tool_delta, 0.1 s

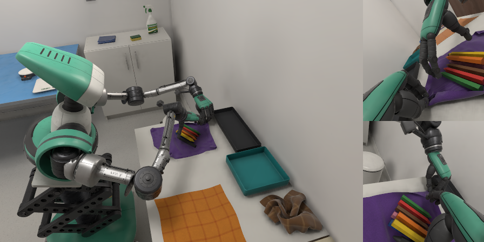R -9 757 873, 0 100 0, 67 0 75, 96, tips 15 -22 117, 21 115 118, 4 116 119, -13 117 115, -28 114 95. L 81 779 967, 15 94 -31, -41 34 84, 0, tips 15 -45 122, 20 -56 126, 4 -53 124, -13 -49 122, -27 -52 109. Base. Camera 802, -3 63 78, 100 5 0

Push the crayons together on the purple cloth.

R500500505t500502501i500498501m500498501r500498502l500498501 L500500500t504481491i500516494m500505497r500500500l500500500 B500500500
